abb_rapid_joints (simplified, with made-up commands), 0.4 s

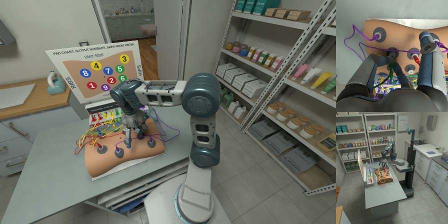R joints 40 -90 7 104 15 69 -10, 439 130 1032, 6 -7 -100, 69 72 0, 6, tips 0 -11 157, 97 0 156, 0 13 158, -97 0 156. Torso joints 591. Base. Camera 15 133 1566, 65 -27 -71, -38 -93 0
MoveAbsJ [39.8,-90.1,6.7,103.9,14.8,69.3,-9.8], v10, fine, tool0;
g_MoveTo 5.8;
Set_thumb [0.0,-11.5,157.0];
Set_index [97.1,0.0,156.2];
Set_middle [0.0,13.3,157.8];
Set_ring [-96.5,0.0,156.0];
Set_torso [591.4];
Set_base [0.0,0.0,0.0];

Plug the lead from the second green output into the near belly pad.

MoveAbsJ [41.8,-90.4,6.4,105.7,10.2,66.3,-7.0], v20, fine, tool0;
g_MoveTo 0.0;
Set_thumb [0.0,-2.5,153.0];
Set_index [97.2,0.0,156.3];
Set_middle [0.0,-1.7,149.8];
Set_ring [-97.3,0.0,156.1];
